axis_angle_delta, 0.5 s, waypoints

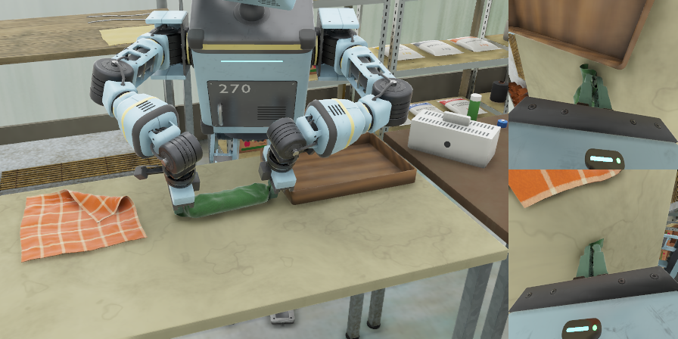R 547 -174 31, -39 -14 -91, -86 -28 42, 4. L 473 55 30, -40 -13 -91, 86 28 -42, 6. Base. Camera 1663 19 757, -87 -1 -49, -1 100 0

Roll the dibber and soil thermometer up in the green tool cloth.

right position: 1.0 0.4 -1.3; rotation: 0.35 -0.94 0.00 20.1; gripper: 0.0
left position: 1.0 0.3 -1.2; rotation: 0.28 -0.96 0.00 20.2; gripper: 0.6
base: 0.0 0.0 0.0
